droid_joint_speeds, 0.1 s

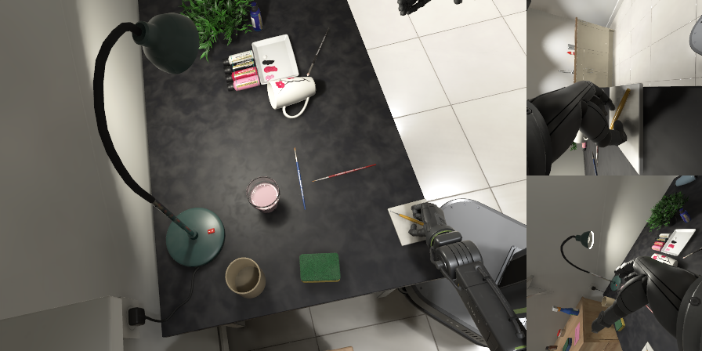R joints 23 32 -12 122 -101 59 -97, 477 -69 1176, -12 99 -1, 93 11 -35, 81, tips 13 -10 103, 18 89 104, 3 90 105, -11 90 102, -24 88 86. L joints -24 47 -33 115 23 -17 -50, 303 163 759, 57 6 -82, -16 99 -3, 12, tips 14 -21 91, 15 -54 91, 5 -37 59, -8 -35 51, -18 -34 46. Torso joints 795. Camera 341 535 1735, 33 -26 -91, -82 -56 -14

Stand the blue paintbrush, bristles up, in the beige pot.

[0.00, 0.00, 0.00, 0.00, 0.00, 0.00, 0.00, 0.00, 0.000, 0.000, 0.000, 0.000, 0.000, 0.000, 0.000, 0.000, 0.000, 0.000, 0.000, 0.000, 0.000, 0.000, 0.000, 0.00, 0.00, 0.00, 0.00, 0.00, 0.00, 0.00, 0.80, 0.000, 0.000, 0.000, 0.000, 0.000, 0.000, 0.000, 0.002, 0.011, 0.001, 0.001, 0.014, 0.000, 0.000, 0.000, 0.000]
